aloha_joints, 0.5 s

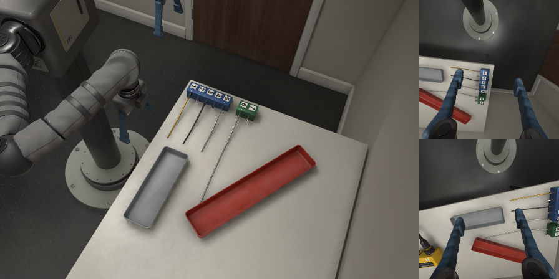R joints 97 59 -82 123 -123 123 -147, 419 -257 1054, 0 0 -100, 19 98 0, 124. L joints 110 37 -83 117 -109 123 -150, 399 118 1141, 0 0 -100, 18 98 0, 124. Camera 782 -810 1998, -12 51 -85, 96 27 3
[1.920, 0.653, -1.450, 2.049, -1.909, 2.144, -2.623, 1.00, 1.686, 1.036, -1.437, 2.147, -2.138, 2.151, -2.567, 1.00]

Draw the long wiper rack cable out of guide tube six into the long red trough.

[1.893, 0.630, -1.464, 2.013, -1.938, 2.122, -2.560, 0.93, 1.655, 1.022, -1.427, 2.090, -2.144, 2.123, -2.506, 0.94]
